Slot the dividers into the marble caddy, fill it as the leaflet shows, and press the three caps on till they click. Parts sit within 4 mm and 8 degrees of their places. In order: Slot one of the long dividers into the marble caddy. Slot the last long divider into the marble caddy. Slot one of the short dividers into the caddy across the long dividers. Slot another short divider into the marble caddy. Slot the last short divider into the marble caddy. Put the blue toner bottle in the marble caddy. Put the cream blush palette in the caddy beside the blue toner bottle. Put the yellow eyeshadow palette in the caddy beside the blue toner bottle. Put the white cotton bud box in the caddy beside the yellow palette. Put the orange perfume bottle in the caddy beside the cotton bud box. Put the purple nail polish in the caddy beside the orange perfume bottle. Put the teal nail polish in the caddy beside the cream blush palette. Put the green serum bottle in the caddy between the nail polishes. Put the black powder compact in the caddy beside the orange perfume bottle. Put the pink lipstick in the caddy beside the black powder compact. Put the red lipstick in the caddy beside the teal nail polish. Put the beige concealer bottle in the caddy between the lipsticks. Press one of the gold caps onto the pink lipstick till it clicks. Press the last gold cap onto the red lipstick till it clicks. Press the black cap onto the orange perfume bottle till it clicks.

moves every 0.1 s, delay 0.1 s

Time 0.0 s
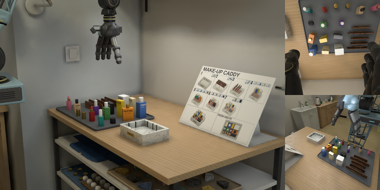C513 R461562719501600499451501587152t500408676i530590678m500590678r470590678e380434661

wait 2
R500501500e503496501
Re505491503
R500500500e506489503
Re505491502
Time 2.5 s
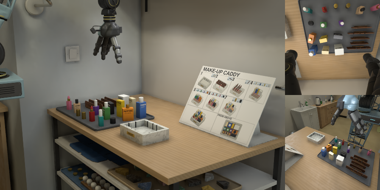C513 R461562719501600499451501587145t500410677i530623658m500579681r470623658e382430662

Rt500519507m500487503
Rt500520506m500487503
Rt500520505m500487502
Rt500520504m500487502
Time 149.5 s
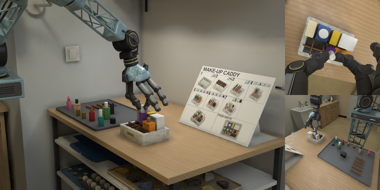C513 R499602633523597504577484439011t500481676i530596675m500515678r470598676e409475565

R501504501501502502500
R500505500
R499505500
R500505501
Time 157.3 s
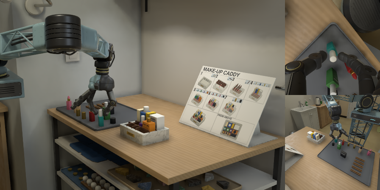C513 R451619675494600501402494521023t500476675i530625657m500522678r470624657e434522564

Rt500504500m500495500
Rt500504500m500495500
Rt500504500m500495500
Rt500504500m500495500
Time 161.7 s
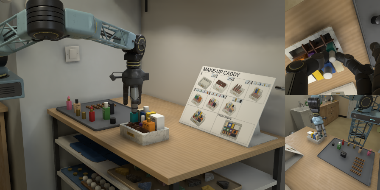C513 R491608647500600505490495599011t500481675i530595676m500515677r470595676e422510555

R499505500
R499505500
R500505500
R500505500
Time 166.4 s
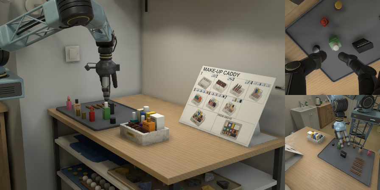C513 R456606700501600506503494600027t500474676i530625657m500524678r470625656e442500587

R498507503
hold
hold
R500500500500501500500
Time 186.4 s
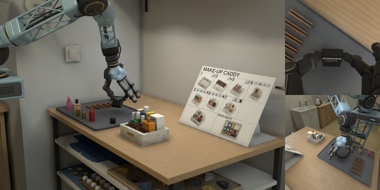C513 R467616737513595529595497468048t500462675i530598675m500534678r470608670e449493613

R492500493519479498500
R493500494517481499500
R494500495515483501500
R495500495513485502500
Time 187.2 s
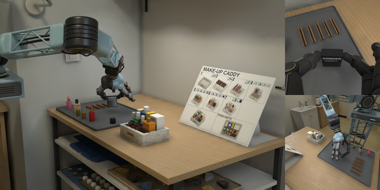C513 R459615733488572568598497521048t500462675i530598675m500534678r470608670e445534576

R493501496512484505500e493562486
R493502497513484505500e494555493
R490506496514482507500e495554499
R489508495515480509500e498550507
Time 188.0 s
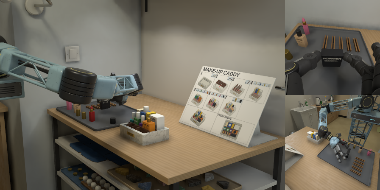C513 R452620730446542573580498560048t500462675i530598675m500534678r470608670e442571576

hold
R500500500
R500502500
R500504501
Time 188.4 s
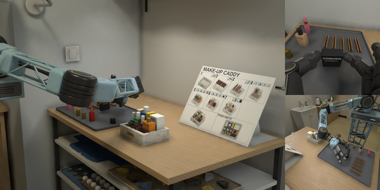C513 R452621730446542573579498561048t500462675i530598675m500534678r470608670e442571576

R500505501499501500500
R500505500
R500504499
R500505500
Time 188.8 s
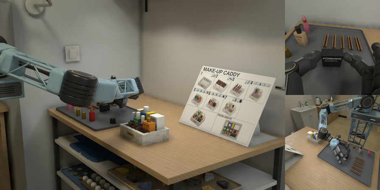C513 R452623730446543573580498560048t500462675i530598675m500534678r470608670e443571576

R500504500
R500503500
R500500500
hold
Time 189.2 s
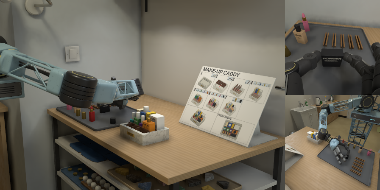C513 R452624730446542573580498560048t500463675i530598675m500534678r470608670e443572576

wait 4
Rt500510498i500499500m500484496
Rt500503499m500494499
Rt500499500i500501500m500501500
Ri500501500
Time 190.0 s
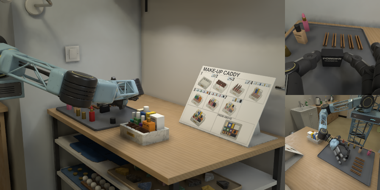C513 R452624730446543573580498560050t500462675i530598675m500535678r470608670e443571576

Rt500499500
Rt500499500m500501500
Rt500497500m500502500
Rt500492500i500508495m500508500r500505496
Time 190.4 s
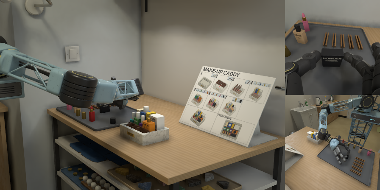C513 R452624730446543573580498560053t500460675i530599675m500537678r470608670e443572576

Rt500492500i500514491m500509500r500509494
Rt500495500i500520487m500507500r500513490
Ri500516489m500503500r500512491
Ri500512490r500509493
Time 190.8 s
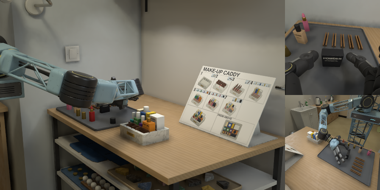C513 R452624730446543573580498560067t500454675i530617664m500544678r470620662e443572576

Ri500507494
Rr500502498
hold
Ri500501499r500501499
hold
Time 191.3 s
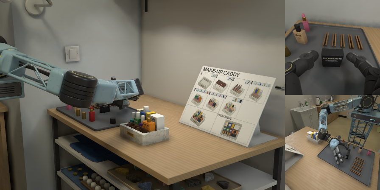C513 R452624730446543573580498560067t500454675i530624657m500544678r470624657e443572576

R500499500500500499500
R499497501496500495500
R498495502490500491500e512457506
R497492502482500487500e516442513
R496489503477499483500
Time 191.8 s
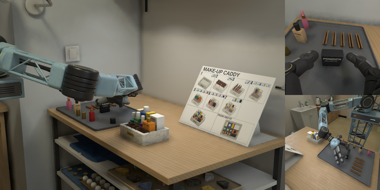C513 R452623731451555568580497560067t500454675i530625657m500544678r470624657e447556579

R495487504475499480500e517433529
R495486505471499476500e517445539
R496487506473500477500e516446548
R497489505478500481500e511439550
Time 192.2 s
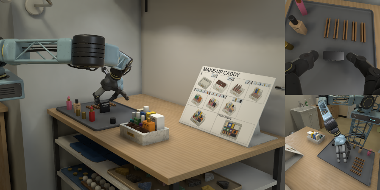C513 R451618732472587540578497562067t500454675i530625657m500544678r470624657e454530594

R497492503482500485500e506444549
R497494502486500489500
R498496502490499493500
hold
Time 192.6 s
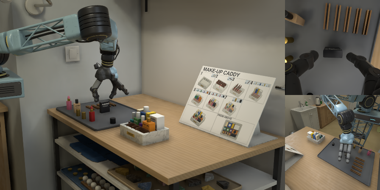C513 R450615733490598518578497562067t500454675i530625657m500544678r470624657e456512611

R500499500499500499500
hold
hold
R501504501500501500500t500502500m500498500
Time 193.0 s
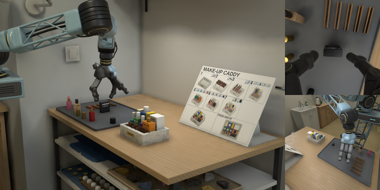C513 R450615733492598516578497563067t500454675i530625657m500544678r470624657e456511612

R502507501i500499501m500496499r500499500
R502508501500501500500t500501500i500501500m500499500r500501499
R501509500t500502500i500500501m500497500r500501500e502507501
R500511500t500501500i500500499m500500501e502508501
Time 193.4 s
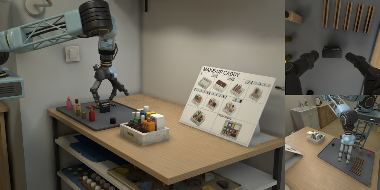C513 R451618733492598516579497562064t500455676i530625657m500542678r470624657e456512613

R500512500i500499500e502508502
R500509500i500501499
R500506499
R500503500r500501499
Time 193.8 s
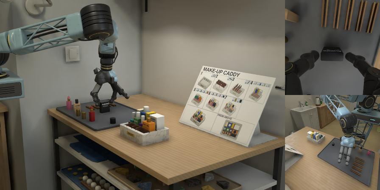C513 R451623733492598516579497562063t500456676i530625656m500542678r470624658e457515613

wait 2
Rr500502498
Rt500501500m500498499r500502498
Rt500505500m500494499
Rm500495500r500502498
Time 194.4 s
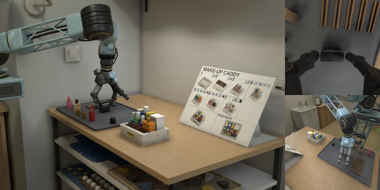C513 R451623733492598516579497562061t500456676i530625657m500540678r470623659e457515613

Rt500505500m500495500
Rt500505500m500495500
Rt500505500m500495500
Rt500499500m500495500
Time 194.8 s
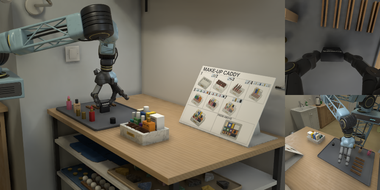C513 R451623733492598516579497562051t500461676i530625657m500535678r470622659e457515613

Rt500502500i500499501m500496499r500502498
Rt500507498i500495505m500488497r500499501
Rt500513497i500493506m500482495r500495504
Rt500514497i500493506m500482495r500492506
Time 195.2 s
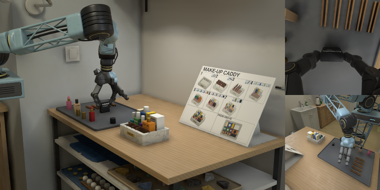C513 R451623733492598516579497562049t500461675i530622660m500533678r470620661e457515613

Rt500514497i500492506m500481495r500491507
Ri500492506r500492506
Ri500492506r500492505
Ri500492505r500494504
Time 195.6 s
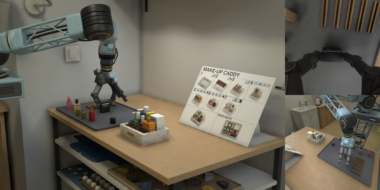C513 R451623733492598516579497562048t500462675i530612667m500533678r470610669e457515613

R500499499i500492505r500495503
R500492498500501500500i500492505r500494504
R501484496500502500500i500492505r500495503
R506480486500504500500e493489483
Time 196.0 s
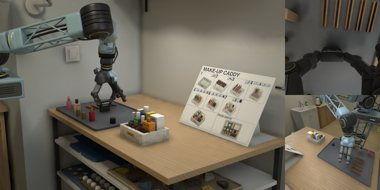C513 R451619732492598516580496560048t500462675i530603673m500533678r470603673e456512612

R512479473500508500500e488487471
R517479461500512500500e482483460
R520481452500516501500e477482454
R523483447500519501500e473482451
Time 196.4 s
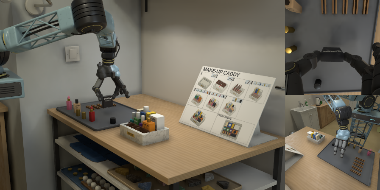C513 R458611717495598517589496546048t500462675i530599675m500533678r470602674e448505595

R524484444499521500500e470482452
R524485444499523500500e468481456
R524485445500525500500e466481459
R524485444500526500500e465481463
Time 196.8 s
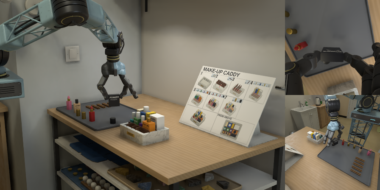C513 R468604692501598518599496512048t500462675i530599675m500533678r470602674e434497575

R524485444499527500500e465481467
R524485444499527500500e465481472
R524486445499527500500e466481476
R525485444500527500500e467482480
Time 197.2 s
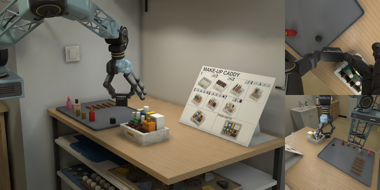C513 R479597667508598516596497471048t500462675i530599675m500533678r470602674e418489562

R525485444500526500500e469483483
R524486445499525500500e472486485
R525486445499524500500e475488488
R525490444499522500500e478491489
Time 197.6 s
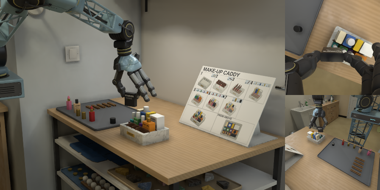C513 R490591642513598512578497437048t500462675i530599675m500533678r470602674e406484555

R525497445499520500500e484496490
R521512452499516500500e493504492
R517525463499513499500e500510493
R510532479499509499500e506512496
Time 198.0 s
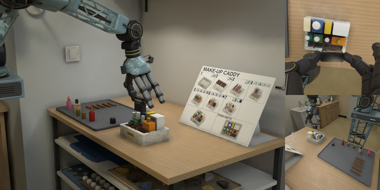C513 R499595621516598508559497419048t500462675i530599675m500533678r470602674e402485551

R503532493e509511499
R500525500499501499500e508509501
R499517501
R499508501
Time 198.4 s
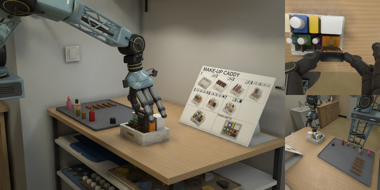C513 R500607619516598507556496417048t500462675i530599675m500533678r470602674e405490550

R500502501500500500500
hold
hold
R499500501
R498501501500500501500
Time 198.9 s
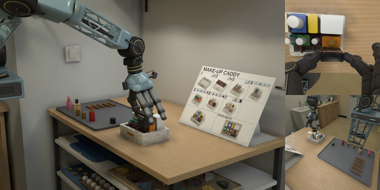C513 R500607619516598507556496417048t500462675i530599675m500533678r470602674e405490550

R498503500
R499505500
R500505500
R500505500
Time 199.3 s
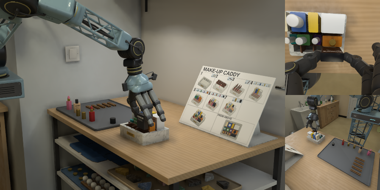C513 R499609619515599507556497417048t500462675i530599675m500533678r470602674e406491551

R500505500
R500505500
R500504500
R500504500
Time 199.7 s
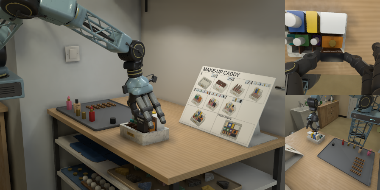C513 R499611619515599507556497417048t500462675i530599675m500533678r470602674e407492551

R500505500e502504499
R500505500e502505498
R500505500e502504499
R499505500e502503500
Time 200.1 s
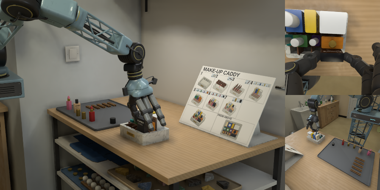C513 R499614619515599507556497417048t500462675i530599675m500533678r470602674e408493550

R500505500e502503500
R500505500e502503500
R500505500
R500505500
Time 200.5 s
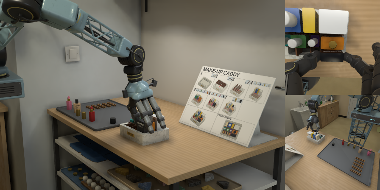C513 R499616619515599507556497417048t500462675i530599675m500533678r470602674e408495550

R500505500
R500505500
R500505500
R500505500
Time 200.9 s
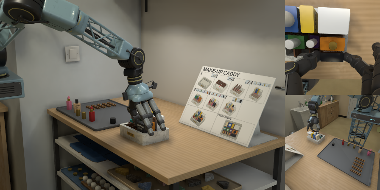C513 R499618619515599507556497417048t500462675i530599675m500533678r470602674e409496550

R500504500
hold
R500500500
hold
hold
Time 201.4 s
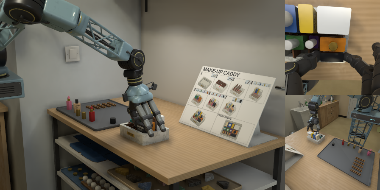C513 R499619619515599507556497417049t500462675i530599675m500534678r470601674e409496550

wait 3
Rt500509498m500488497r500499500
Rt500502500m500497500r500499500
Rt500499500m500501500r500501500
Rr500501500
Rt500499500m500501500
Rt500499500
Rt500496500m500503500
Rt500496500m500504500
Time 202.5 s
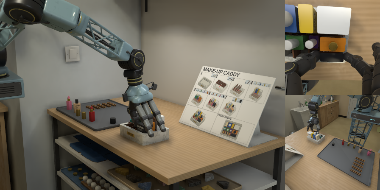C513 R499619619515599507556497417053t500459676i530599675m500536678r470602674e409496550

Rt500496500
Rt500499500i500511493m500503500r500510493
Ri500514491r500516489
Ri500515490r500516488
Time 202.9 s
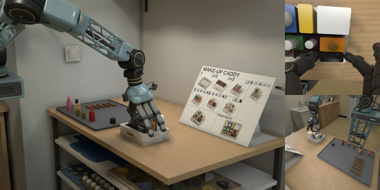C513 R499619619515599507556497417060t500457676i530609669m500540678r470612667e410496550

Ri500515489m500501500r500514490
Ri500512490r500509493
Ri500509493r500506495
R500497500i500505496
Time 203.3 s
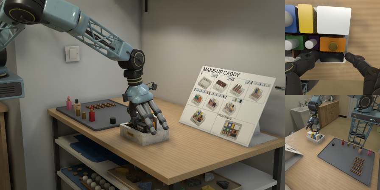C513 R499619619515599507556497417060t500457676i530622659m500540678r470624658e410496550

R500490500r500501499
R498482502r500504496
R492476510499499500500e493484504
R484475520499498501500r500504496e494482506
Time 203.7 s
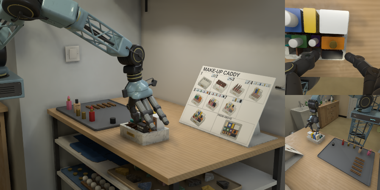C513 R498612621516599506556496417060t500457676i530624657m500540678r470622659e407491551

R475480532499496501500r500504496e497480510
R467487543499495501500r500503497e502480515
R462493549499494501500e507482519
R461495551499493502500e510484521
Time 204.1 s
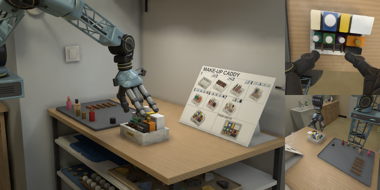C513 R483605641514599505563495422060t500457676i530624657m500540678r470621660e408482558

R461497551499493502500r500503497e513487523
R461497551499493502500e515488525
R460497551499492502500e518489527
R460497551499491502500e520491529
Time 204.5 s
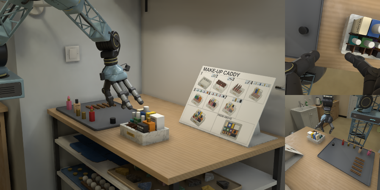C513 R468604661512599505570495429060t500457676i530624657m500540678r470621661e414475569

R461497551498491502500r500503497e521493532
R461497551498491502500e522494536
R461497551499491502500e522494538
R461497550499491502500r500503497e523496541
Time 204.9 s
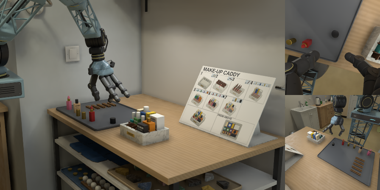C513 R450603683510599503579494439060t500457676i530624657m500540678r470619662e424472585

R461497550498491501500e523498545
R461497551498491501500r500503497e523499549
R461496551498491501500r500506495e521499551
R463496548498491501500e518500552
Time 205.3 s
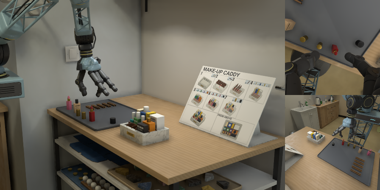C513 R433602705508600501587493450060t500457676i530624657m500540678r470618663e433470607

R464497547499492501500e516502552
R464497547499493502500e514503553
R464498546499493501500e511504555
R464499546499493501500e508506556
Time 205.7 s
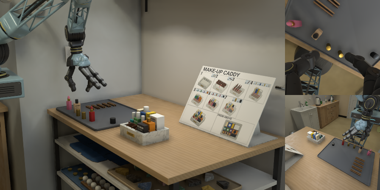C513 R418600726507600499592493461060t500457676i530624657m500540678r470624657e439471631

R465502545499494501500e507508557
R466506543499495501500e505511557
R472513537500496500500e504514550
R479519527500497500500e504516541
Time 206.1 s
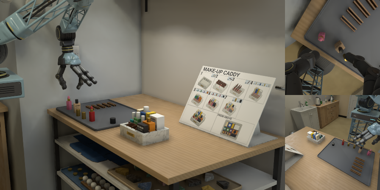C513 R402605746507600498595492469060t500457676i530624657m500540678r470624657e442475656

R488519515e505514527
R495516506500499500500e504510515
R499510501501499500500
R500504500
